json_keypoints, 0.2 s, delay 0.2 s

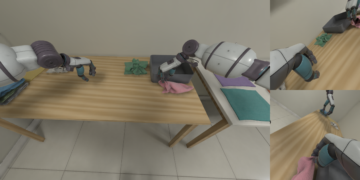R 749 -210 893, 1 -3 -100, 5 100 -3, 0, tips 18 50 151, 30 64 155, 6 59 152. L 706 291 965, 9 0 -100, -90 42 -8, 31, tips 22 -33 153, 30 -84 154, 6 -84 154. Base. Head 0 49. Camera 212 0 1395, 66 0 -75, 0 -100 0
{"right": {"points": [747.4, -207.3, 1013.1, 748.2, -220.4, 893.4, 749.1, -200.5, 892.9], "thumb": [17.7, 50.5, 151.4], "index": [30.5, 64.0, 154.9], "middle": [5.8, 58.8, 151.7]}, "left": {"points": [696.0, 290.1, 1084.8, 683.5, 301.3, 963.3, 729.2, 280.0, 967.1], "thumb": [21.5, -32.7, 153.1], "index": [29.9, -83.7, 154.1], "middle": [5.6, -83.5, 154.1]}, "base": [0.0, 0.0, 0.000], "head": [-0.001, 0.851]}

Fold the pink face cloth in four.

{"right": {"points": [740.5, -186.2, 1065.2, 740.6, -191.5, 944.9, 743.0, -171.6, 945.7], "thumb": [24.2, 74.5, 141.4], "index": [28.7, 44.6, 146.2], "middle": [6.6, 55.1, 149.3]}, "left": {"points": [696.0, 289.9, 1085.1, 683.2, 301.2, 963.6, 729.4, 279.8, 967.4], "thumb": [21.6, -32.2, 152.8], "index": [30.2, -84.6, 153.8], "middle": [5.9, -83.5, 154.3]}}
